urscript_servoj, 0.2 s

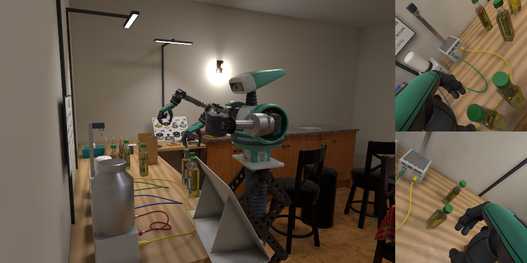R joints 110 89 -84 113 -97 79 -153, 445 -389 351, 0 1 -100, 100 -4 0, 31, tips 15 24 124, 24 70 125, 6 70 125, -10 40 66, -21 39 60. L joints 94 19 -82 126 59 -100 93, 335 -66 261, 0 0 -100, -98 18 0, 54, tips 15 -12 124, 24 -81 126, 6 -82 126, -10 -40 66, -21 -39 60. Torso joints 333. Base. Camera 649 1326 547, -24 -96 -15, -97 24 1
servoj([1.9190, 1.5458, -1.4581, 1.9777, -1.6849, 1.3754, -2.6618]) # right
rq_move(173) # right
set_thumb([0.015, 0.024, 0.124]) # right
set_index([0.024, 0.070, 0.125]) # right
set_middle([0.006, 0.070, 0.125]) # right
set_ring([-0.010, 0.040, 0.066]) # right
set_little([-0.021, 0.039, 0.060]) # right
servoj([1.6441, 0.3254, -1.4279, 2.2071, 1.0348, -1.7369, 1.6219]) # left
rq_move(112) # left
set_thumb([0.015, -0.012, 0.124]) # left
set_index([0.024, -0.081, 0.126]) # left
set_middle([0.006, -0.082, 0.126]) # left
set_ring([-0.010, -0.040, 0.066]) # left
set_little([-0.021, -0.039, 0.060]) # left
set_torso([0.333])
set_base([0.000, 0.000, 0.0000])

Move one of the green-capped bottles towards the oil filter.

servoj([1.9208, 1.5441, -1.4564, 1.9764, -1.6841, 1.3784, -2.6617]) # right
rq_move(172) # right
set_middle([0.006, 0.070, 0.126]) # right
servoj([1.6273, 0.3299, -1.4778, 2.2176, 0.9927, -1.7089, 1.6453]) # left
set_thumb([0.015, -0.013, 0.124]) # left
set_middle([0.006, -0.081, 0.126]) # left
set_torso([0.332])
set_base([0.000, 0.000, 0.0001])
